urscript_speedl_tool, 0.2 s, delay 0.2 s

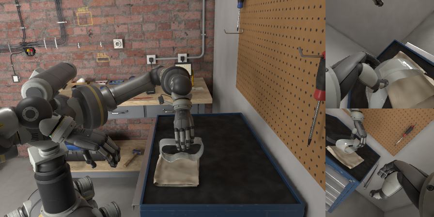R -166 333 514, 20 98 7, 98 -20 1, 45, tips 13 10 104, 18 68 105, 3 68 105, -11 69 102, -23 70 92. L 40 402 707, 3 100 -1, 8 0 100, 36, tips 12 -16 104, 18 -64 105, 3 -64 105, -11 -63 101, -23 -61 92. Camera 508, -2 36 93, 100 5 0

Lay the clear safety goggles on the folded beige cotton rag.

speedl(in_tool([0.000, 0.000, 0.000, 0.00, 0.00, 0.00]), a=5) # right
rq_move(111) # right
set_thumb([0.000, 0.000, 0.000]) # right
set_index([0.000, 0.000, 0.000]) # right
set_middle([0.000, 0.000, 0.000]) # right
set_ring([0.000, 0.000, 0.000]) # right
set_little([0.000, 0.000, 0.000]) # right
speedl(in_tool([0.017, -0.052, 0.055, 0.00, 0.00, 0.00]), a=5) # left
rq_move(188) # left
set_thumb([0.000, 0.000, 0.000]) # left
set_index([0.000, 0.000, 0.000]) # left
set_middle([0.000, 0.000, 0.000]) # left
set_ring([0.000, 0.000, 0.000]) # left
set_little([0.000, 0.000, 0.000]) # left
